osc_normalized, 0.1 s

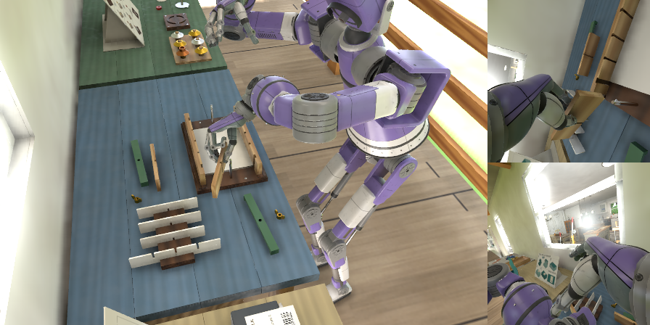R 414 -33 456, 1 81 -59, 93 22 31, 96, tips 15 -12 123, 21 106 124, 4 106 125, -13 107 122. L 494 37 140, 27 48 -83, -88 47 -1, 7, tips 15 -34 125, 25 -55 126, 6 -56 126, -10 -39 61. Base. Camera 750 873 946, -26 -68 -69, -93 37 0

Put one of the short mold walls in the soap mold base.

[0.000, 0.000, 0.000, 0.000, 0.000, 0.000, -1.00, 0.000, 0.000, 0.000, 0.000, 0.000, 0.000, 0.000, 0.000, 0.000, 0.000, 0.000, 0.000, -0.037, -0.117, 0.013, -0.003, -0.009, -0.110, 1.00, 0.000, 0.000, 0.000, 0.000, 0.000, 0.000, 0.000, 0.000, 0.000, 0.000, 0.000, 0.000, 0.000, 0.000, 0.000]
